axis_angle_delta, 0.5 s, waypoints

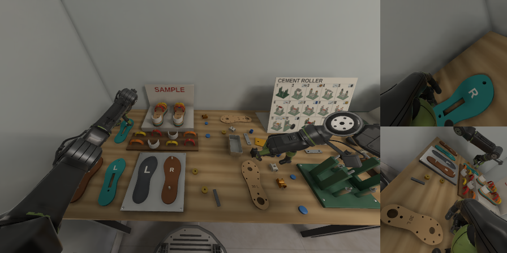R 360 -297 113, 0 0 -100, 16 99 0, 39, tips 16 10 115, 15 84 116, 6 43 74, -10 40 66, -22 39 59. L 614 393 43, 0 1 -100, 0 -100 -1, 35, tips 16 -13 111, 15 -81 112, 6 -44 74, -10 -40 66, -21 -39 60. Base. Head 1 44. Camera 105 0 542, 72 1 -70, 2 -100 0

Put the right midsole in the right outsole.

right thumb: 0.0 0.0 0.0; index: 0.1 -0.1 -0.1; middle: 0.0 0.0 -0.1; ring: 0.0 0.0 0.0; little: 0.1 0.0 0.0
left position: -0.1 0.1 -3.9; rotation: 0.09 0.11 0.99 0.5; gripper: 3.4; thumb: 0.0 0.0 0.1; index: 0.0 0.0 0.0; middle: 0.0 0.0 0.0; ring: 0.0 0.0 0.0; little: 0.0 0.0 0.0
base: 0.0 0.0 0.0
